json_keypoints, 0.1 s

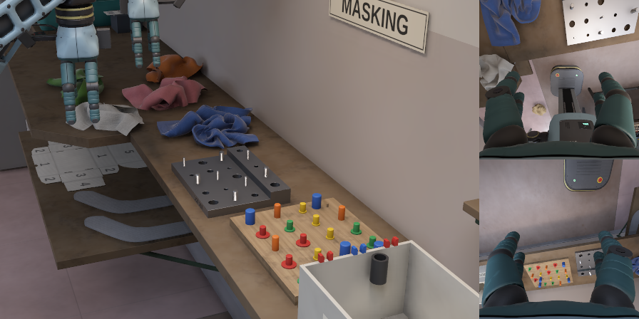R 355 -273 292, 0 0 -100, 0 100 0, 112, tips 19 -66 131, 19 66 131, -19 66 131, -19 -66 131. L 486 104 271, 0 0 -100, 0 -100 0, 112, tips 19 66 131, 19 -66 131, -19 -66 131, -19 66 131. Base. Camera 398 -1406 667, 18 90 -40, 98 -20 0
{"right": {"points": [355.7, -273.6, 412.4, 355.4, -339.3, 292.3, 355.5, -207.6, 292.4], "thumb": [18.6, -65.8, 131.2], "index": [18.6, 65.7, 131.2], "middle": [-18.6, 65.7, 131.2], "ring": [-18.6, -65.7, 131.2]}, "left": {"points": [485.9, 103.6, 391.5, 485.8, 37.9, 271.4, 485.6, 169.6, 271.6], "thumb": [18.6, 66.1, 131.0], "index": [18.6, -66.1, 131.0], "middle": [-18.6, -66.1, 131.0], "ring": [-18.6, 66.1, 131.0]}, "base": [0.0, 0.0, 0.000]}

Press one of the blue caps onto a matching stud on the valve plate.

{"right": {"points": [355.6, -273.8, 412.3, 355.5, -339.6, 292.2, 355.5, -207.9, 292.3]}, "left": {"points": [485.9, 103.4, 391.6, 485.8, 37.6, 271.5, 485.7, 169.3, 271.6]}, "base": [5.7, -35.4, 0.108]}
